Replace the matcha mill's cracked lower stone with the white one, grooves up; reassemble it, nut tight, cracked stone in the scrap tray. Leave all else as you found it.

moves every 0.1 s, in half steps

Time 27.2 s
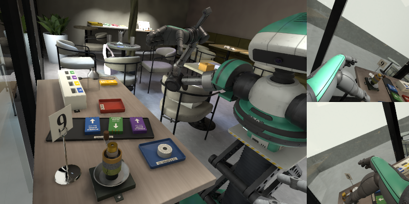C526 R513523414472540413405473518096t515488623i521606624m504606625r487607622l472604602e540582498 L555559302436534569576514564096t515512623i521394624m504394625r487393622l472396602e640616317

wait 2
Li501500500r500511501l500502501
Li502500500m501500500r500542494l502524507
Lm502500500r502564467l506554496
Lr503552448l507561468
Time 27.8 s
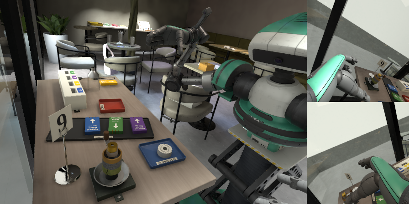C526 R513523414472540413405473518096t515488623i521606624m504606625r487607622l472604602e540582498 L555559302436534569576514564096t515512623i523395624m505394625r488436614l474422609e640616317

Li501500500l504538454
Ll502512463
Ll500500483
Lr500499495
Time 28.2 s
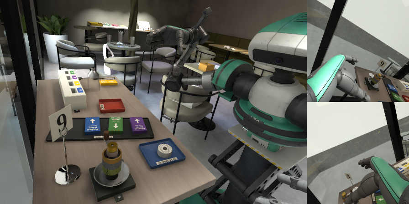C526 R513523414472540413405473518096t515488623i521606624m504606625r487607622l472604602e540582498 L555559302436534569576514564096t515512623i524395624m506394625r490461571l479461562e640616317

Ll500500498
Ri501500500r500489501l500498501
Ri502500500m501500500r500458494l502476507
Rm502500500r502436467l506446496
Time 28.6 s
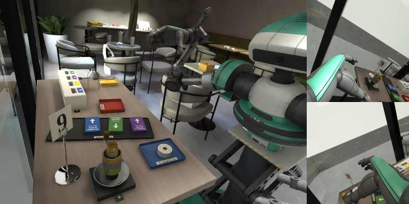C526 R513523414472540413405473518096t515488623i522605624m504606625r487591622l472598605e540582498 L555559302436534569576514564096t515512623i524395624m506394625r490460567l478461560e640616317

Rm502500500r503449447l507439468
Ri501500500r502476456l504462454
Rl502488463
Rl500500483
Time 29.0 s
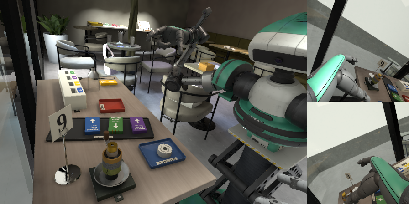C526 R513523414472540413405473518096t515488623i524605624m506606625r490540571l478539565e540582498 L555559302436534569576514564096t515512623i524395624m506394625r490460567l478461560e640616317

Ri500498501r500501495l501500494 Li500502501
R497504492504502498500t500506501i500491501m500494500 L493502507497500497500t500494501i500508501m500506500
R490512479510502496500t500511501i500486501m500488500 L482506522494498492500t500490501m500511500
R481526459517504491500t500511501i500488500m500488500 L466512539490496485500t500492501m500505500
